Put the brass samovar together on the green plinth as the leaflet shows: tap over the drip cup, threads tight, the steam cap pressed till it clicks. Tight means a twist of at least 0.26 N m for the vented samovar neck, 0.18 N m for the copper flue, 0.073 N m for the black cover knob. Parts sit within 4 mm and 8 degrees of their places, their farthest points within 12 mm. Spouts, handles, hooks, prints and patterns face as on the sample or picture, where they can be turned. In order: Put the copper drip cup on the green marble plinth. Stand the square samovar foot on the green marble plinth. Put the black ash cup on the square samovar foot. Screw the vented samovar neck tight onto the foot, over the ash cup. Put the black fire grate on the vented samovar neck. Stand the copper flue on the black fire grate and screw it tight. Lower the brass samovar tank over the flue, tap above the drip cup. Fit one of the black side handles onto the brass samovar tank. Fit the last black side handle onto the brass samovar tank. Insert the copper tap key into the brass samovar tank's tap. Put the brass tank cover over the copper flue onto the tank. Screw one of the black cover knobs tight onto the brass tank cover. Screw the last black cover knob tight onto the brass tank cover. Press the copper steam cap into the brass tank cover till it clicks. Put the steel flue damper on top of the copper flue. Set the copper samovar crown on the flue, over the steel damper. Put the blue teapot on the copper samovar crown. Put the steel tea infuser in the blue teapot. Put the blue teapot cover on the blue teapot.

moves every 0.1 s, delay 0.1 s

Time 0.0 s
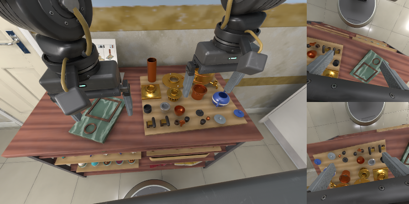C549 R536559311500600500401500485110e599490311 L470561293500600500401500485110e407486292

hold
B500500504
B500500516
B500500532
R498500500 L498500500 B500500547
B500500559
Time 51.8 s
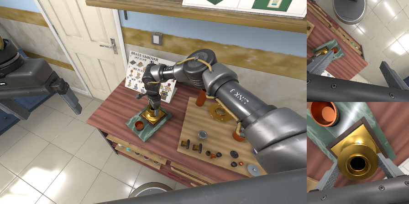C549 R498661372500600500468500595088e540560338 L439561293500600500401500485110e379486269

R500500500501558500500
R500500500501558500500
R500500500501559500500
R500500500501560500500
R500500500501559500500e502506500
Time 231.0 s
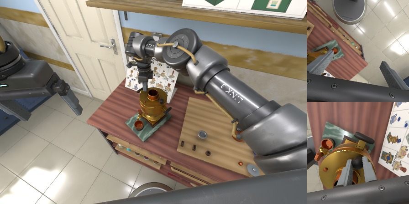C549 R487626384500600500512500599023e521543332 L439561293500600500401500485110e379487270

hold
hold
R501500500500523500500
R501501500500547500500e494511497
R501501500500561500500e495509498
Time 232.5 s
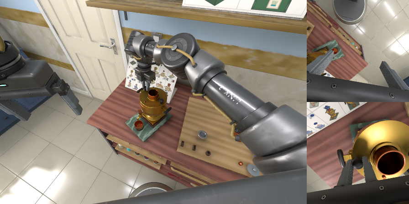C549 R487626385500600500570500428023e520546331 L439561293500600500401500485110e379487270

R501501499500533499500e501498500
R501501500500524500500
R501501500500521500500e500502499
R500501500500521500500e498503499
R500501499500523499500e498500499
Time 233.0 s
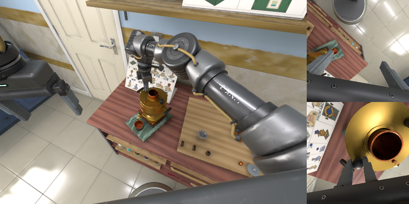C549 R487626384500600500525500403023e521546332 L439561293500600500401500485110e379487270

R500501499500536499500e498500500
R500501499500551500500e502499500
R500501499500561500500e501500500
R500501499500562500500e500501500
R500501499499563500500e499500499
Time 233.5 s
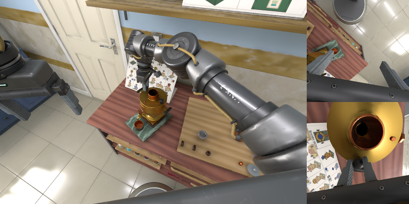C549 R487626384500600500454500411023e521545332 L439561293500600500401500485110e379487270

R500501499500564500500e500500499
R500501499500564500500e499502499
R500501500500561500500e496505498
R500501500500549500500e495507497
R500501500500535500500e497504498
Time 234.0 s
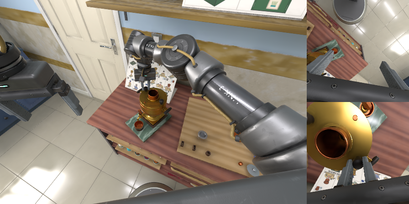C549 R487626384500600500400500493023e520546331 L439562293500600500401500485110e379487270

R500501500500521500500e499502499
R500501500499512500512
hold
hold
hold
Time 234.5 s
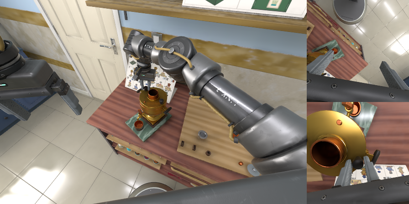C549 R487626384500600499402500521035e519547330 L439561293500600500401500485110e379487270

R500500500500496500500
R500499500500477500500
R500499500500456500500
R500499501500442500500
R501499501500439501500
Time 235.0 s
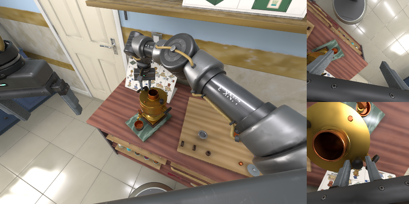C549 R487626384500600499401500484035e520545331 L439561293500600500401500485110e379487270

R501500500500438501500
R501499500500439501500e507491503
R500500500500439500500
R500499500500438500500e499501500
R500500500500438500500e499502500
